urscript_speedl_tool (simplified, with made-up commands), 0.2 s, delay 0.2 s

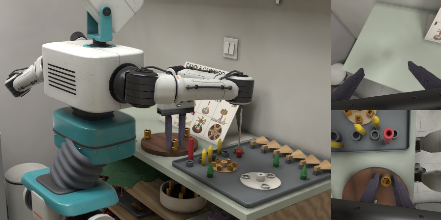R 46 572 1540, 0 100 0, -91 0 -42, 38. L -286 460 1931, 24 87 44, 88 0 -48, 128. Base. Camera 618, 1 28 96, 100 -2 0

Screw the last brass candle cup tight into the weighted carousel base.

right: speedl(in_tool([0.000, 0.000, 0.000, 0.00, 0.00, 0.00]), a=5)
right: rq_move(186)
left: speedl(in_tool([0.000, 0.000, 0.000, 0.00, 0.00, 0.00]), a=5)
left: rq_move(0)
set_base([0.000, 0.000, 0.00])
